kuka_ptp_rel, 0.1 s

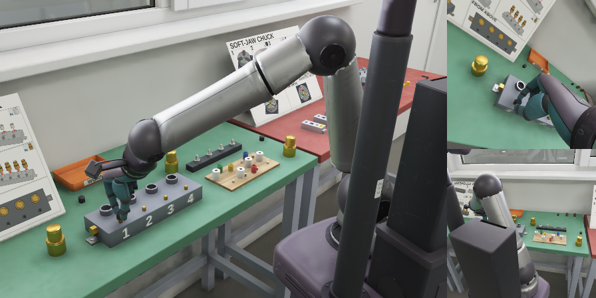R joints -78 23 -15 98 -36 43 79, 346 432 68, 0 0 -100, 99 17 0, 4, tips 15 32 124, 16 59 126, 7 44 65, -10 42 58, -22 41 53. Torso joints 477. Base. Camera -491 683 644, 77 -47 -44, -51 -86 2

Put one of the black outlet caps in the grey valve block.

PTP_REL {A1 -0.11, A2 0.33, A3 -0.07, A4 0.15, A5 -0.17, A6 -0.36, A7 0.42}
GRIP(0.0)
